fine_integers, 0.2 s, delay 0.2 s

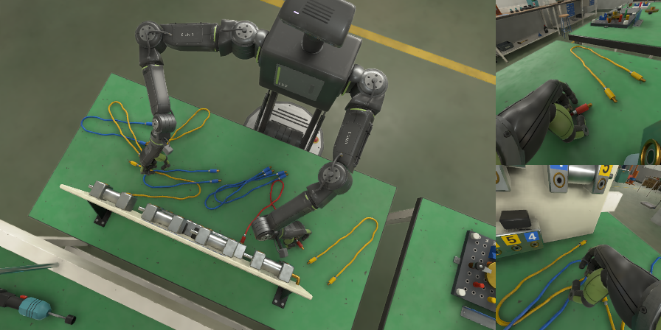R 541 -365 911, 29 33 -90, 74 -68 -1, 14, tips 17 27 106, 17 68 107, 6 43 74, -10 41 66, -21 39 59. L 570 233 849, 30 40 -87, 79 -61 0, 15, tips 18 -26 107, 17 -68 107, 7 -43 74, -10 -40 66, -21 -39 59. Base. Camera 649 54 2110, -22 -9 -97, -40 92 0
54058,-36473,91058,-26503,-11584,-5995,1388,1747,2665,10644,1716,6802,10738,592,4305,7377,-977,4053,6616,-2123,3927,5928,57031,23265,84929,-25382,-12545,-6785,1479,1755,-2587,10679,1724,-6800,10744,658,-4332,7413,-973,-3987,6587,-2124,-3871,5914,0,0,0

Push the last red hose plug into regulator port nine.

54052,-36484,91063,-26506,-11585,-6000,1376,1743,2686,10642,1703,6865,10728,578,4318,7396,-979,4055,6632,-2096,3930,5929,57160,23387,84438,-25395,-12526,-6810,1446,1751,-2580,10680,1757,-6832,10761,660,-4333,7424,-978,-3978,6587,-2097,-3873,5915,17,0,-1
